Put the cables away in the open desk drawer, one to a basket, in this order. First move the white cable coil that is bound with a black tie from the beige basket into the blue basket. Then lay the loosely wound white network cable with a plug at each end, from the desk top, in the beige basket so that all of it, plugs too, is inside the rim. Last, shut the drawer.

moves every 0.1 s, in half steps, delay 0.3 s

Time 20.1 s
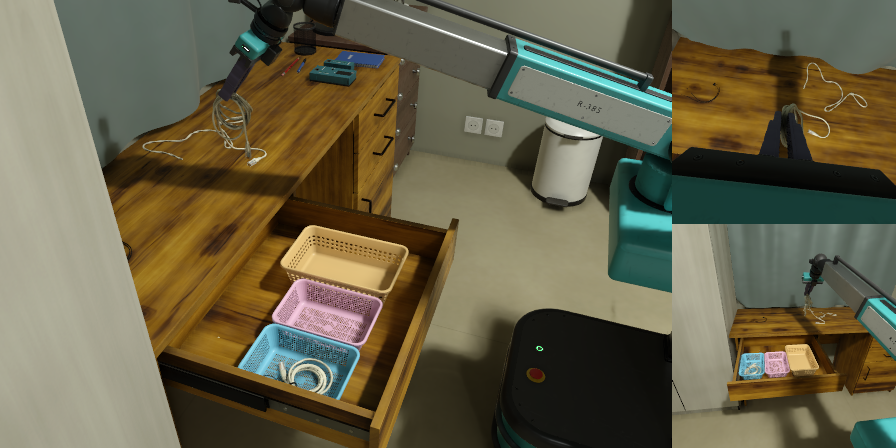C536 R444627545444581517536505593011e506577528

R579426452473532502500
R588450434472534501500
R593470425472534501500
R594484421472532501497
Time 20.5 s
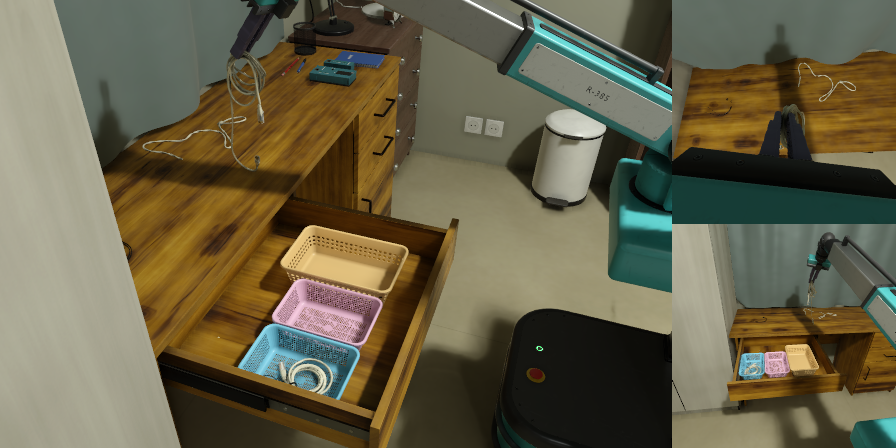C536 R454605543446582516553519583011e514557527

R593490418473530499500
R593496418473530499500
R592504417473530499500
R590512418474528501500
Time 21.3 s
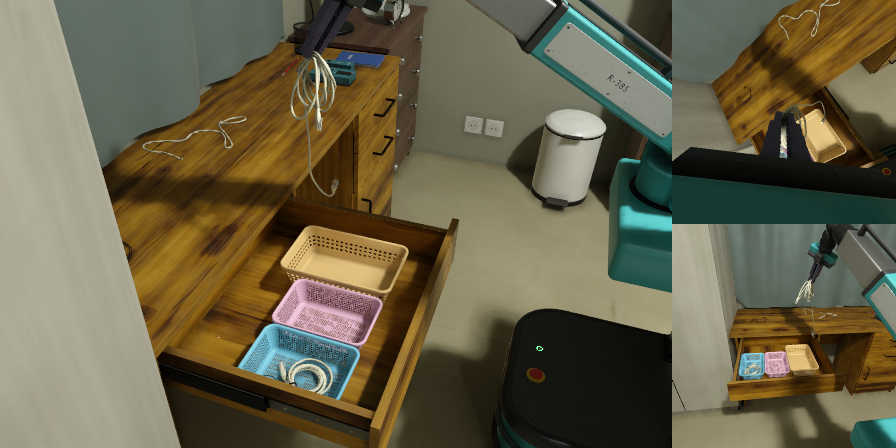C536 R492597512450586507581544539009e549550505

R577546433482518504500
R568554441483516502500
R555564451484514501500
R534574468491508496500
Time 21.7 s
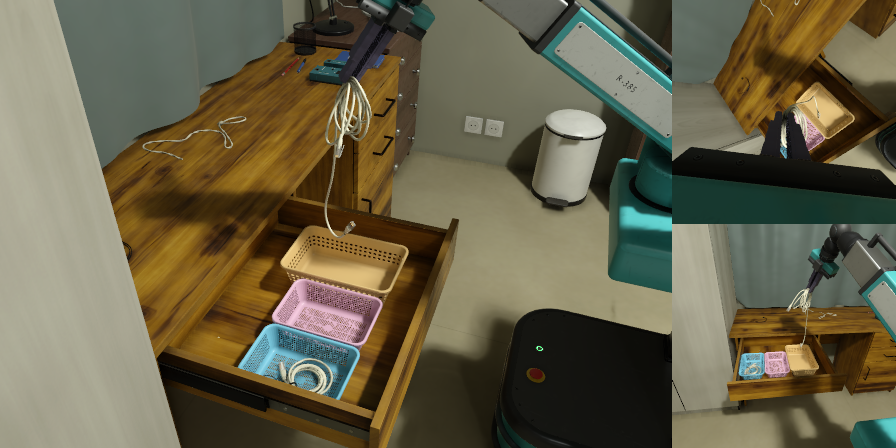C536 R510604496447585502584551520009e567559496

R517578485497502490500
R502580497499500489500
R494580501500498490500
R483578509502498497500
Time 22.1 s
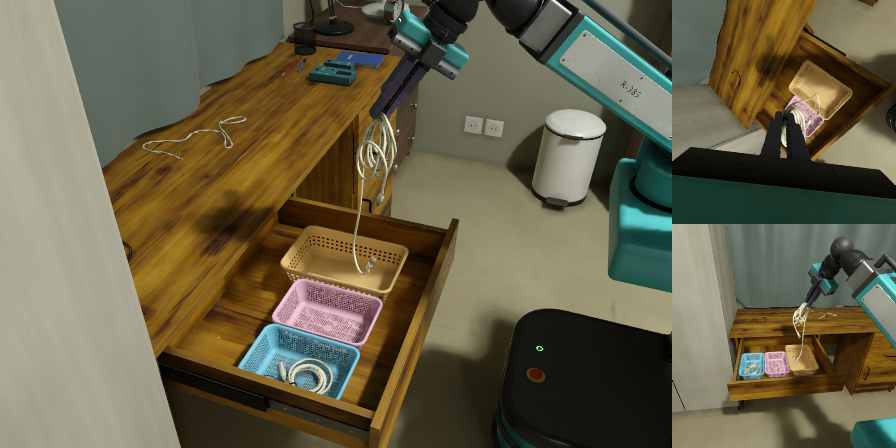C536 R522619486448585499585552507009e579574489

R471572515503496502500
R463568522504494505500
R460566522508492506500
R463570525518484503500
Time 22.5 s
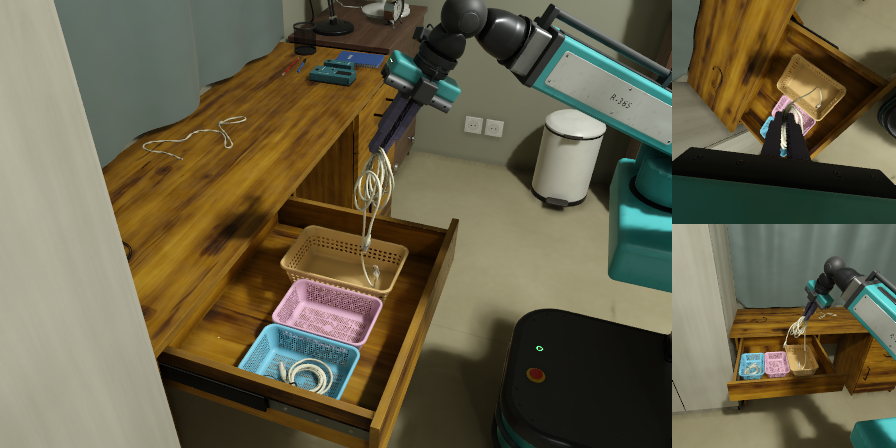C536 R520634486452588499587548508009e576584489

R468574526530474500500
R472576529538468499500
R478578529541464499500
R485580526541462496500
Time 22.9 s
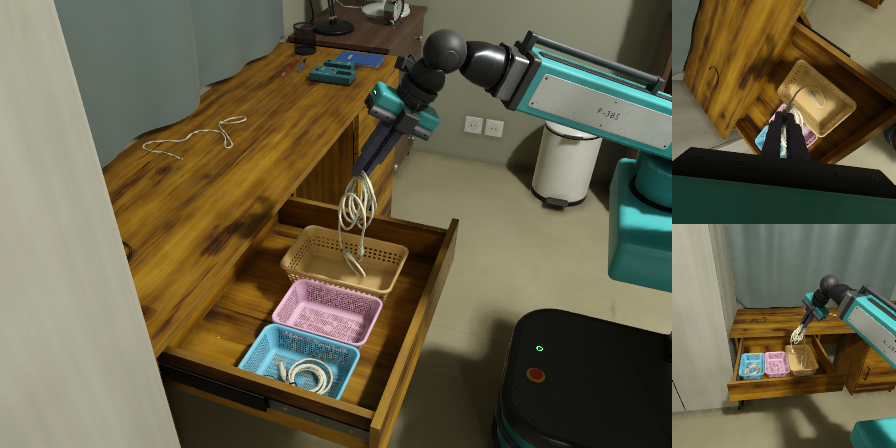C536 R512649491449586501585550517009e571596491

R487582523539462492500
R494584518537460488500
R500584513535460487500
R502584504533464487500
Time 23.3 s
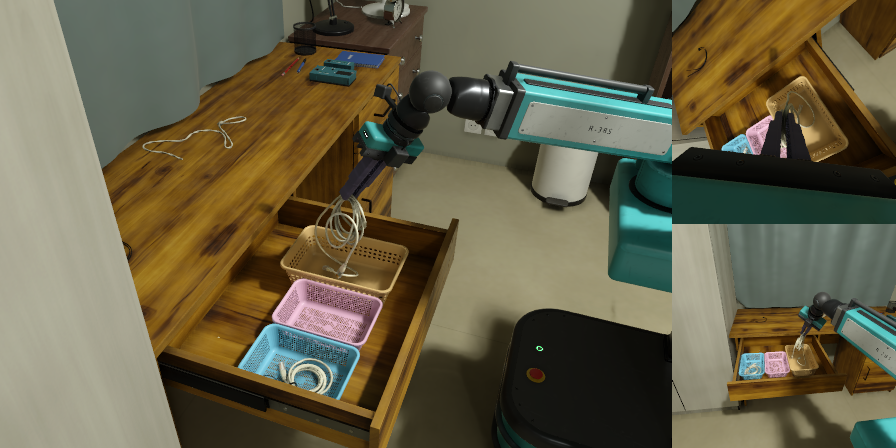C536 R507665497448585513577539551009e568611490

R500582493526468489500
R496576482515478494500
R495570474507490498500
R493568467503496500500
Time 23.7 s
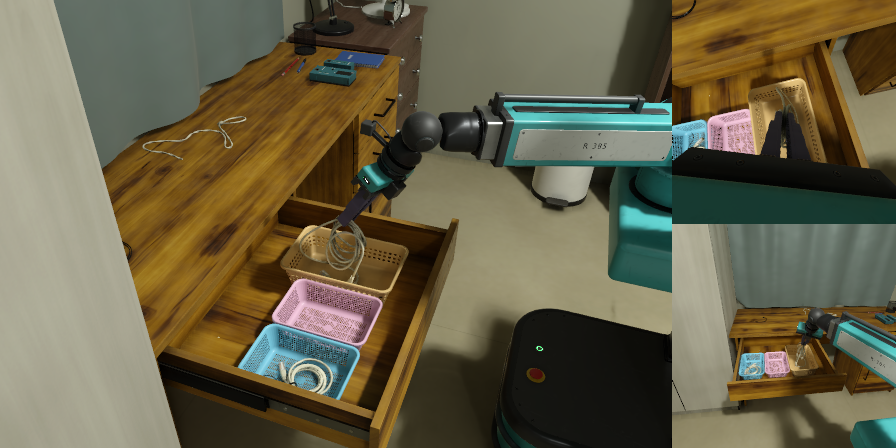C536 R507683499451585520561517577009e566625487

R491566466502498501500
R492562471499498502500
R493560472
R494556478497500500500
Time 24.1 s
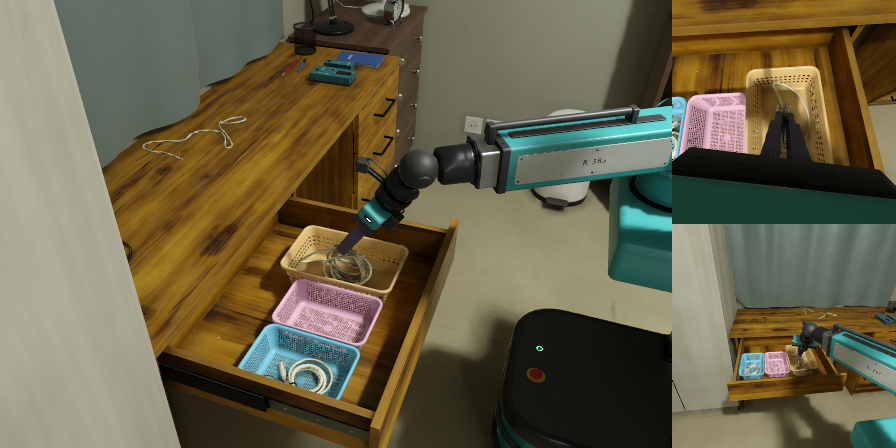C536 R506698494450584522553509585009e565638482

R493548482497500500500
R497528490
R499512494
hold
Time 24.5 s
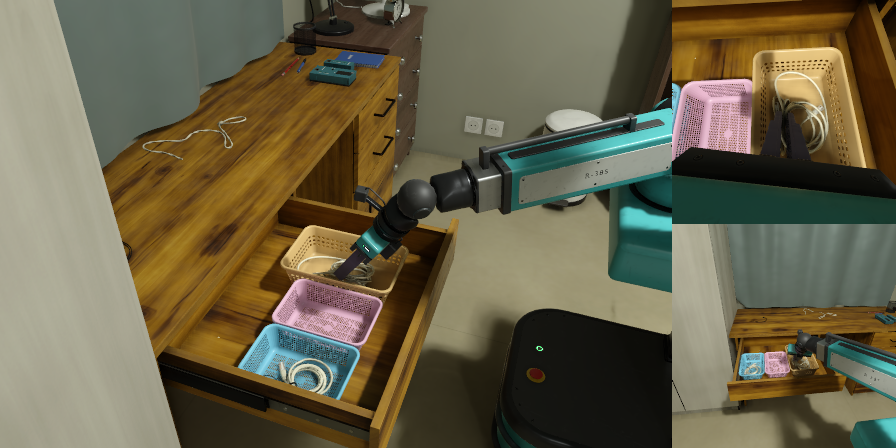C536 R504711488449584521552510585009e564650478

hold
R500502500
R500502500498500499514
hold
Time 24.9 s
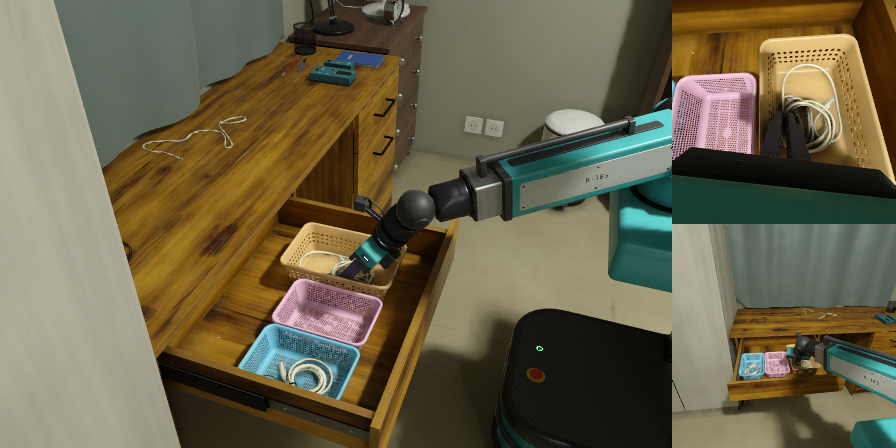C536 R504714487449584520552511585009e564651477

hold
hold
hold
hold
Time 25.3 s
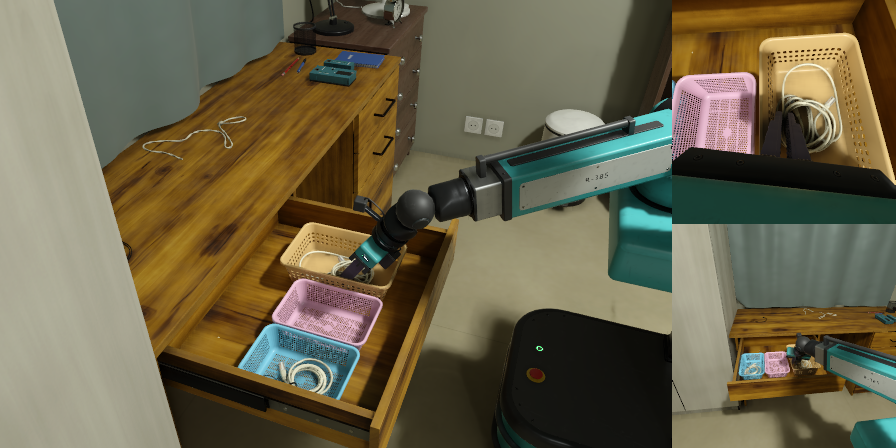C536 R504714487449584520552511585009e563651477

R503488500
R511470496
R516454492
R516446492
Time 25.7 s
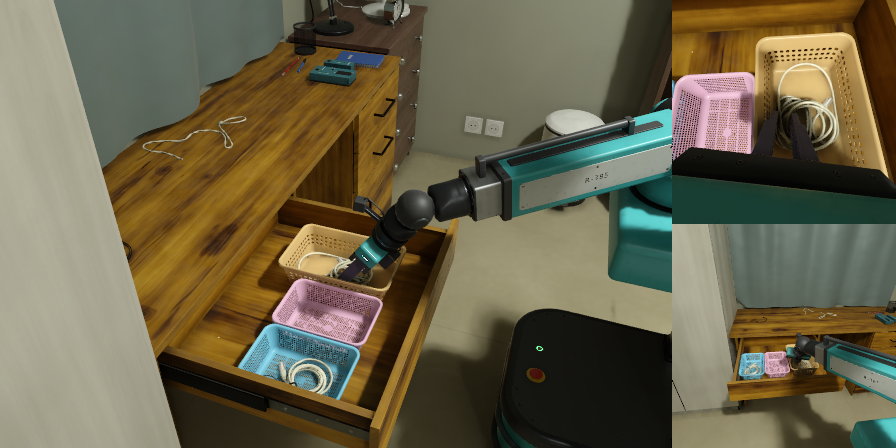C536 R504714487449584520552511585023e564650478

R512436491
R509422489
R504410485
R501404486
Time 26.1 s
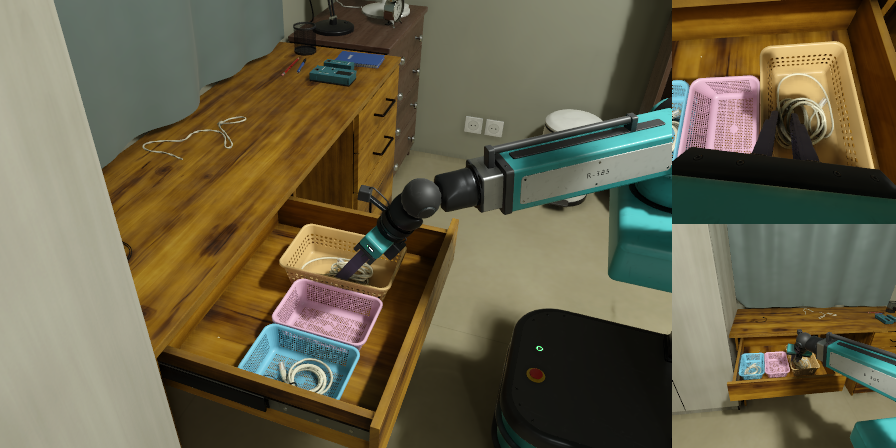C536 R507704486449584520552511585023e567641476

R498412486
R499432489
R498458493
R498482499
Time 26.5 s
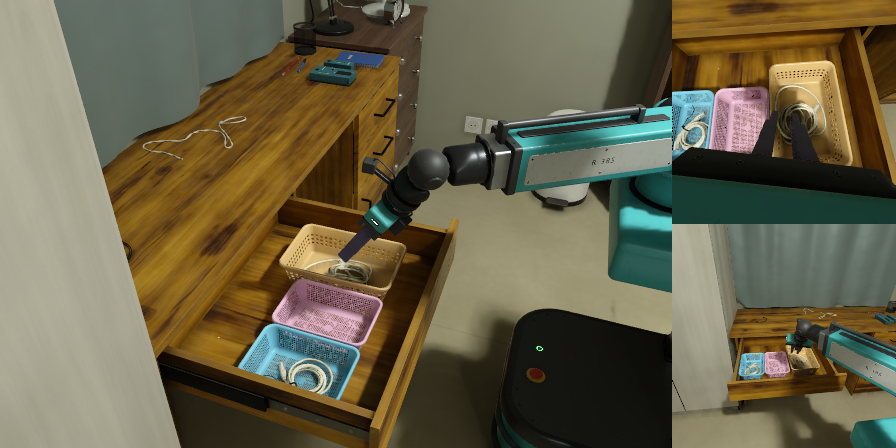C536 R508686483449584520552511585023e567626474

hold
hold
hold
R508502476497498500500
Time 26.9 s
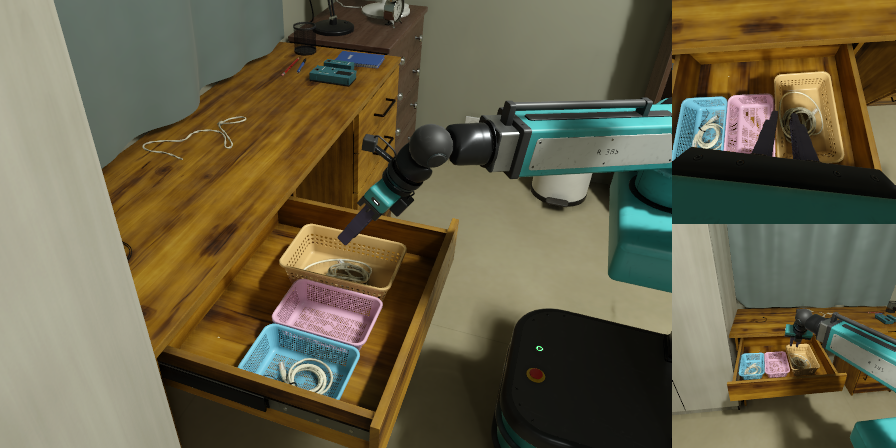C536 R508678482449584520552511585023e567621473

R518504451496494499496
R528504423492490497500
R535506406491488496500
R538508395490486493500
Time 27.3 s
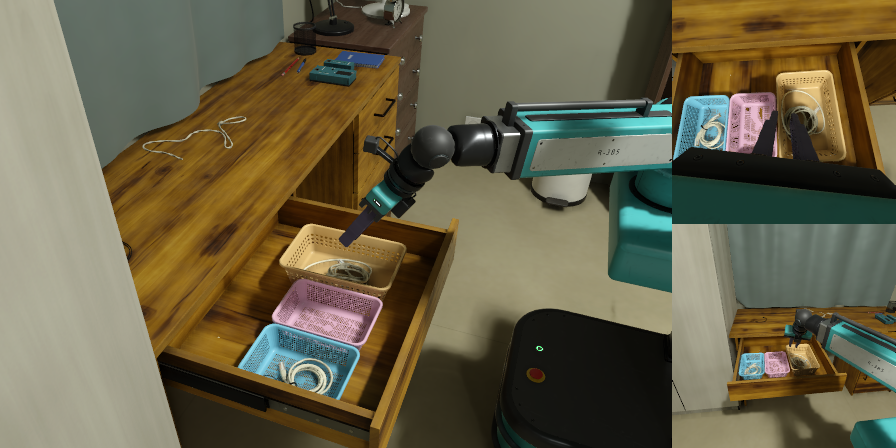C536 R509678479449584518551512585023e568621473

R540508392490486493496
R540506392490486493500
R542506393489486494496
R539508394489486494500
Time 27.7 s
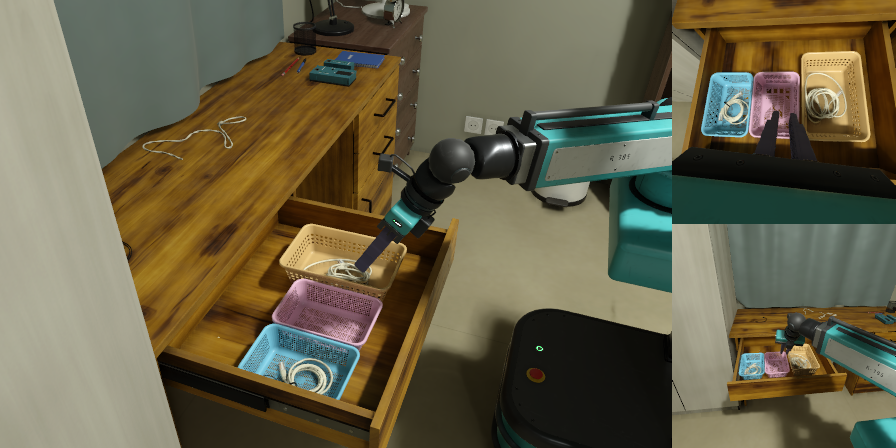C536 R517680456452587508543516589015e574621460

R539508394490486497497
R538506391488488499500
R540506392487488500497
R537508392488486503500
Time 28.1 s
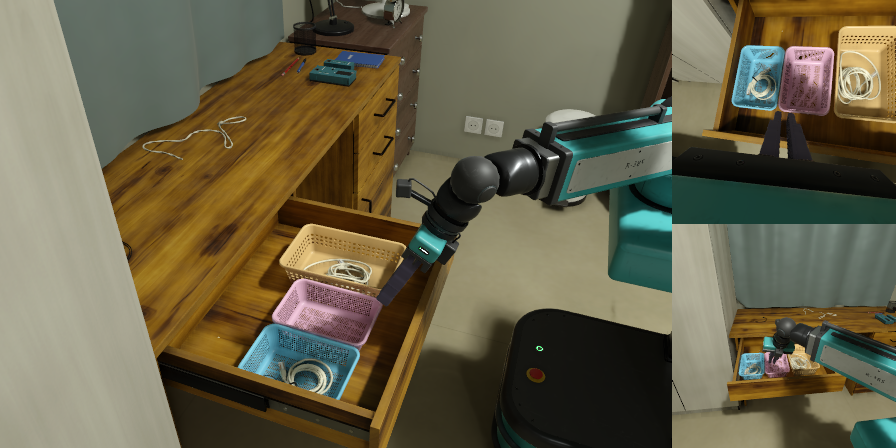C536 R525681434454589498534520592005e579621447

R536516397488486503500
R529538416489488501500
R518562441492492501500
R506580469494496501500
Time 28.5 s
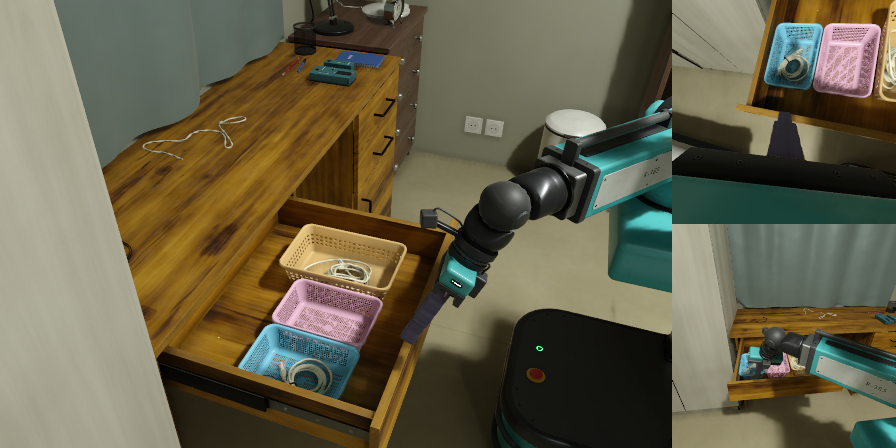C536 R533683414453588488527527592000e585623438

R499582492
R489566504
R484542508
R488520506
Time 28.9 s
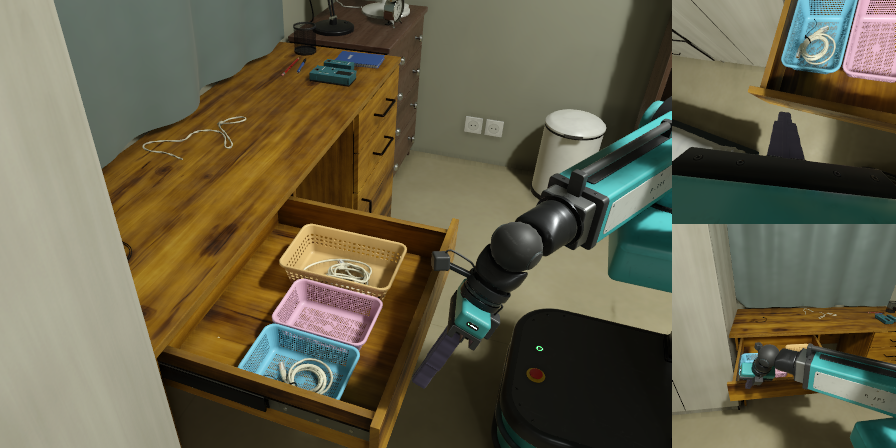C536 R536698404453586481522532592000e588636432

R495506504
hold
hold
R482500507
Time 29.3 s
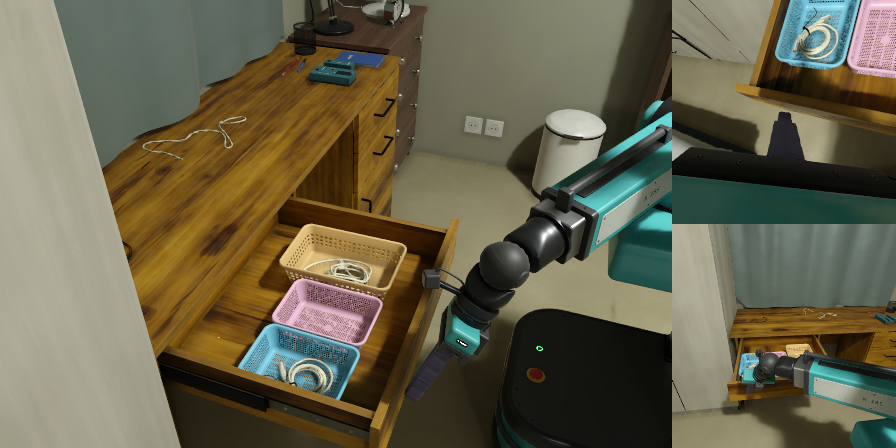C536 R533704405454586481522532592000e586641433

R463500515
R442500523503500502500
R427500530506500505500
R410500535508502506500
R405498538508502509500
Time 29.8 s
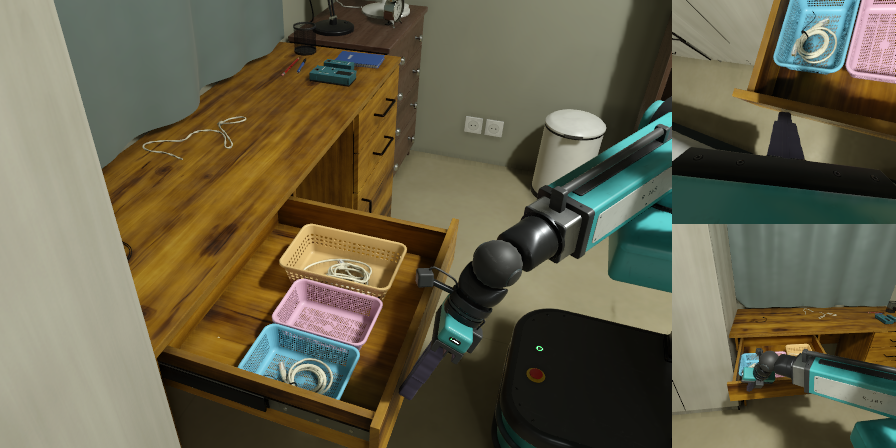C536 R529704407454587481522532592000e580641434

R402498539508502509500
R402498539508502509500
R405498538508502509500
R405498538508502509500
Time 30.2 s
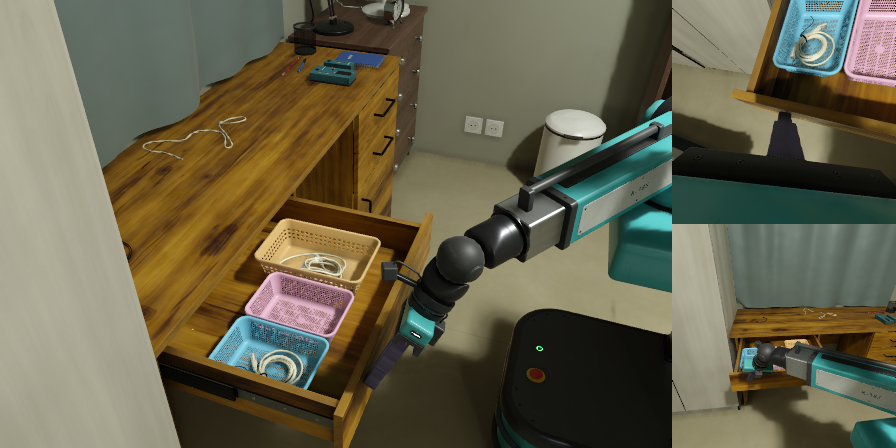C536 R511704414450585486522528593000e566642436

R405498538507502508500
R404496540508504509500
R405496538508504509500
R405496538508502509500
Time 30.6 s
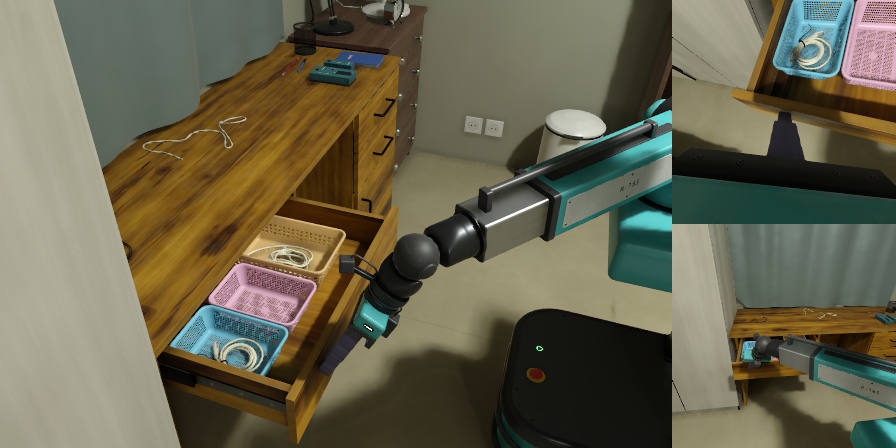C536 R494704420446584491522525594000e554643438

R405498538507502508500
R405498538507502508500
R408498538508502506500
R408498538506500505500
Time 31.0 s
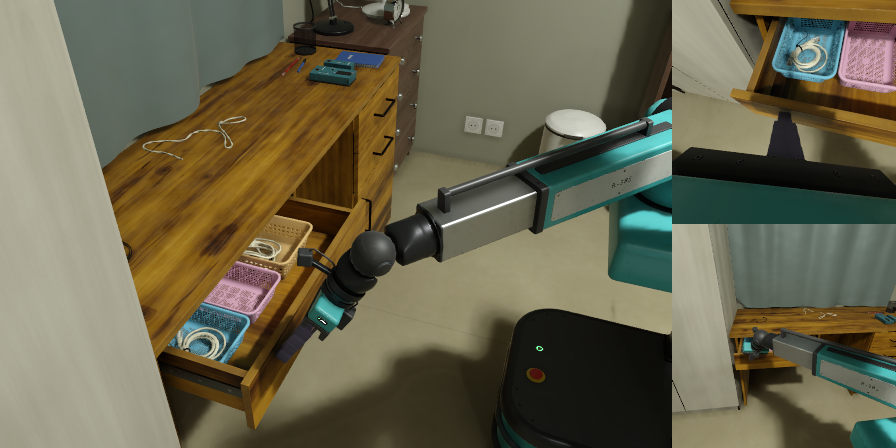C536 R475704428442582496523521595000e538645440

R411498537504500505500
R419498534
R437498527
R453498519
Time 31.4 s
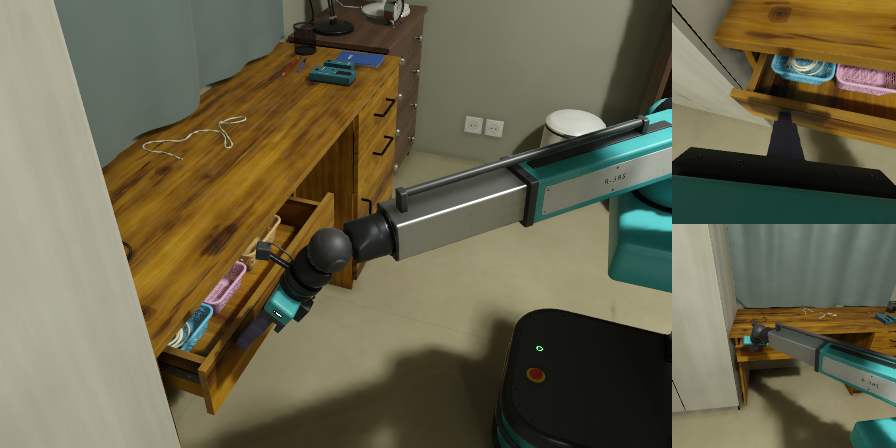C536 R453704436439580501523517596000e517646445

R463498515
R469498514
R480498510
hold
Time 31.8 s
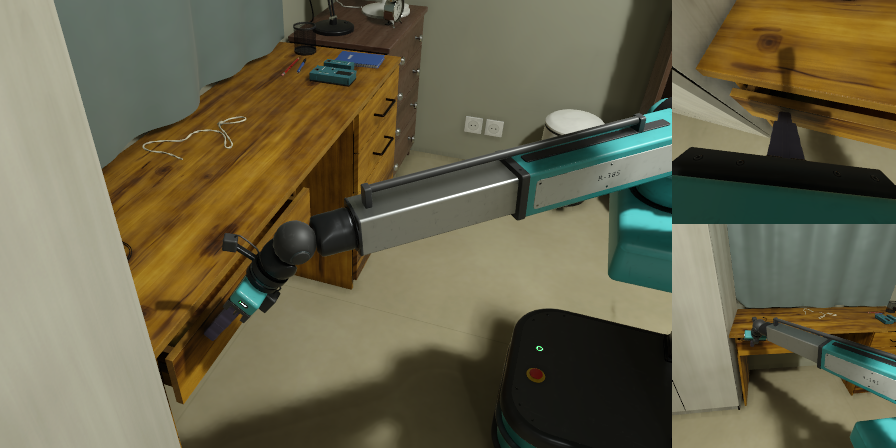C536 R442704441439579501523517596000e508646447

hold
R508490499
R529482495500500503527
R554470486
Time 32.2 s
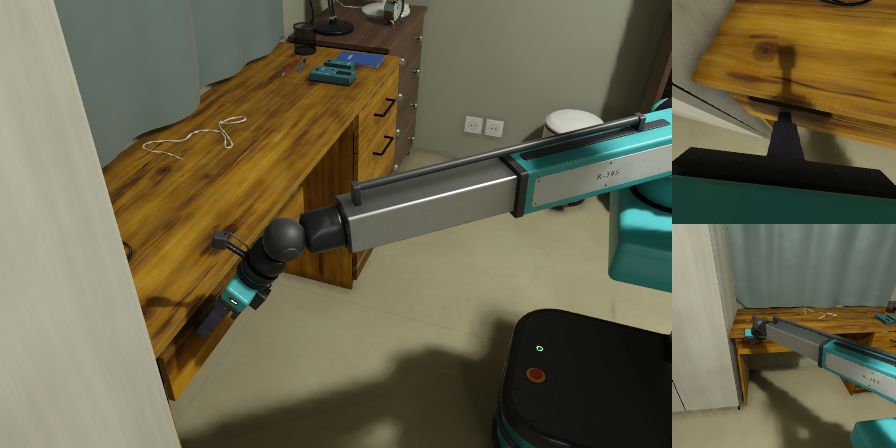C536 R438704442439579501523517596000e505646449

R567460481500500500540
R571446479500500500540
R573438480500500500540
R570438481501500498540
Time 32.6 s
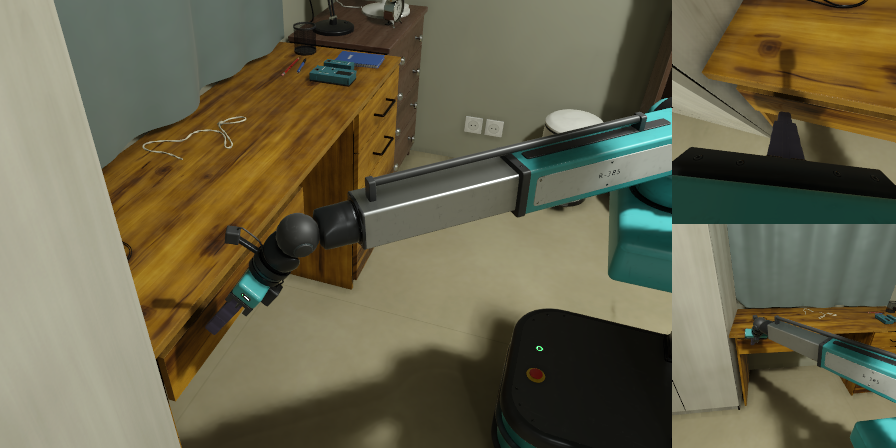C536 R445700441438579501523517596004e511644448

R563444483501500498540
R549454485500500500540
R536468490500500500533
R518484496
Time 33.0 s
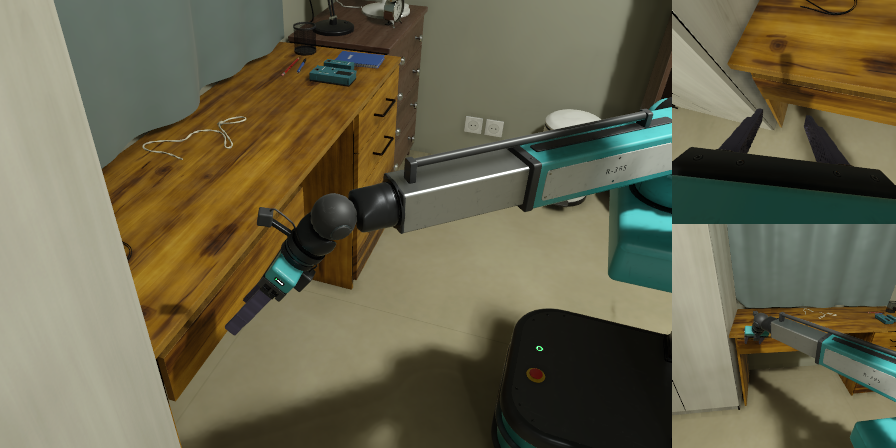C536 R462686436438579501523517596095e528630444

hold
R500500500
hold
hold
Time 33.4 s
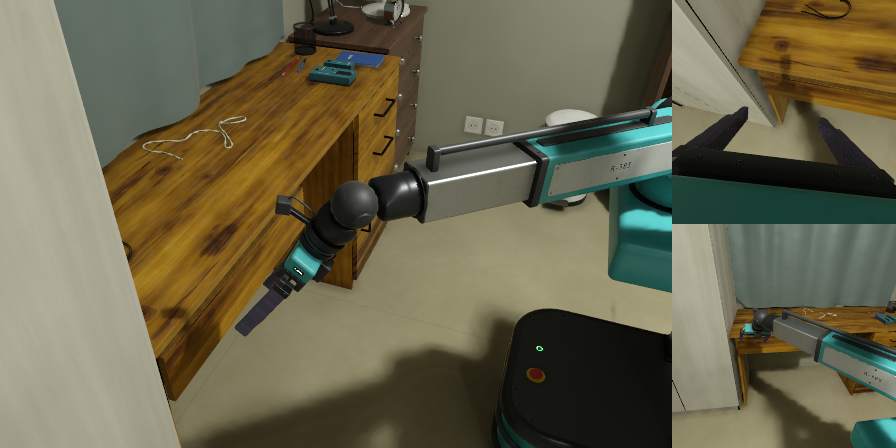C536 R467681435438579501523517596128e533627443

hold
hold
hold
hold
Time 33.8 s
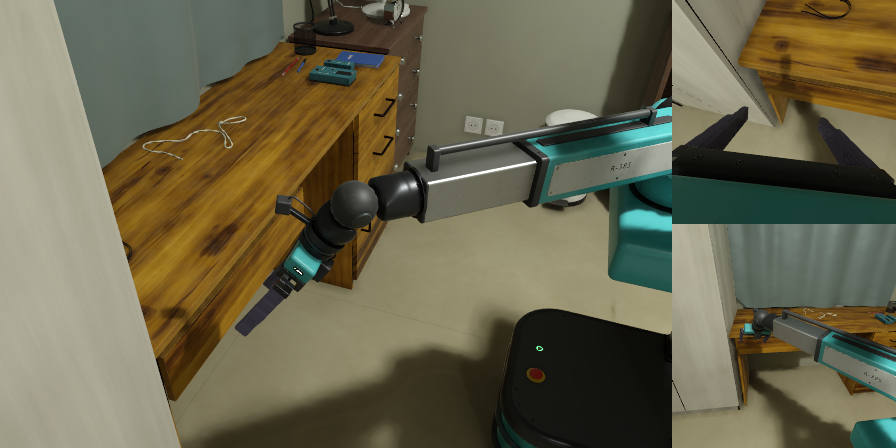C536 R467681435438579501523517596128e533627443

hold
hold
hold
hold
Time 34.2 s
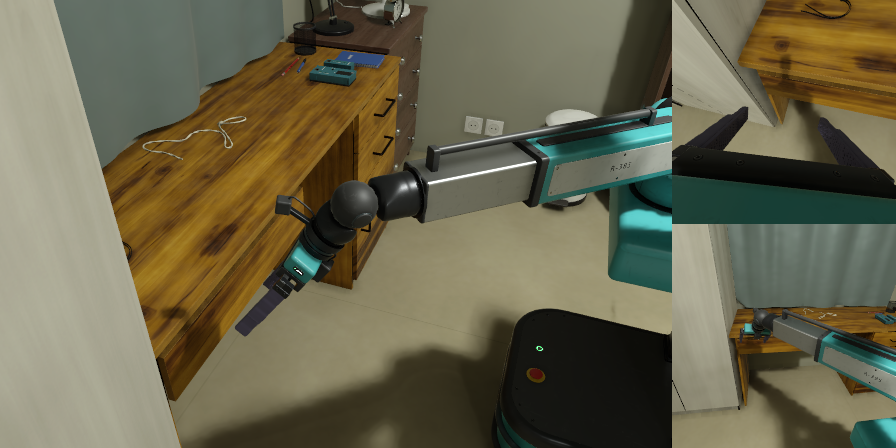C536 R467681435438579501523517596128e533627443

done
